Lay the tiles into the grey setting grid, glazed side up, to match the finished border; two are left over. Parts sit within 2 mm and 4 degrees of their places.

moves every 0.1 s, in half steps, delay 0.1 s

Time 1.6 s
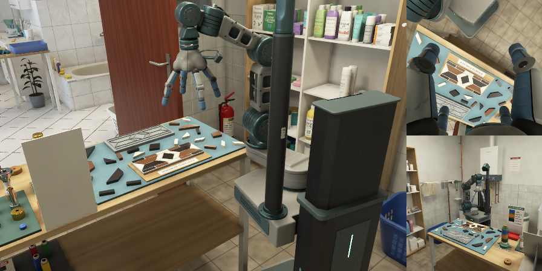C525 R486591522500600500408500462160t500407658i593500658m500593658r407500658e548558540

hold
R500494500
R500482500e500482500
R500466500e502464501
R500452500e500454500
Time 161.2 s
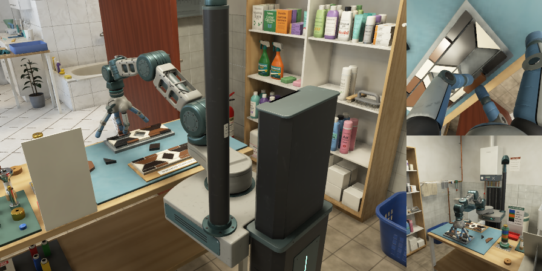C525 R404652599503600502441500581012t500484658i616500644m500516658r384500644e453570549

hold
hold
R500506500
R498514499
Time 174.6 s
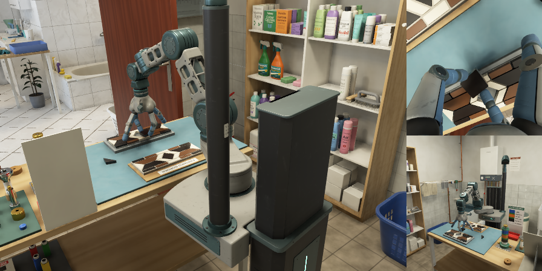C525 R431649587501600499419501558039t500471658i611500648m500529658r389500648e477552543

R467500540500440500500
R474504533500450500500
R481514523502464501500
R488524513502478501500
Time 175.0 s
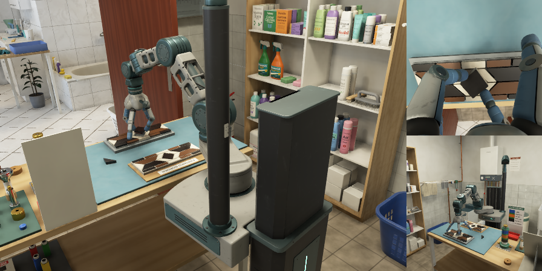C525 R423649596501600499402501517039t500471658i611500648m500529658r389500648e471559548

R493518507502490501500
hold
hold
hold
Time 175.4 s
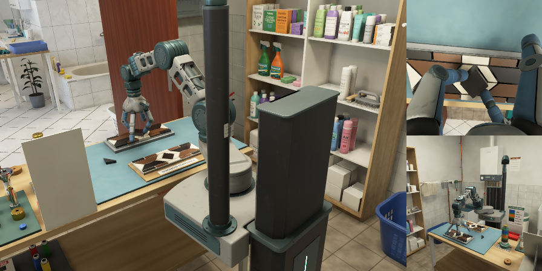C525 R422652598500600500400500507039t500471658i611500648m500529658r389500648e469561550

hold
R502502501
R502504501
R502506501
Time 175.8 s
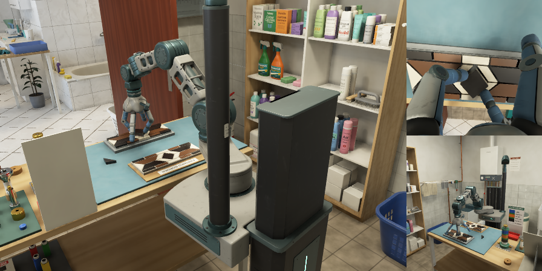C525 R422652598500600500400500507039t500471658i611500648m500529658r389500648e469561550

hold
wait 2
R500500500t500502500m500496499
Rt500501500m500501500
Rt500498500m500502500
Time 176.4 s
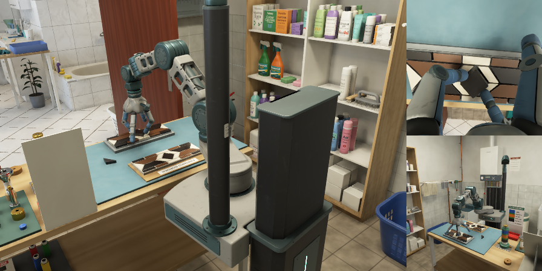C525 R422653598500600500400500507039t500471658i611500648m500530658r389500648e469561550

Rt500496500m500504500
Rt500495500m500504500
hold
hold
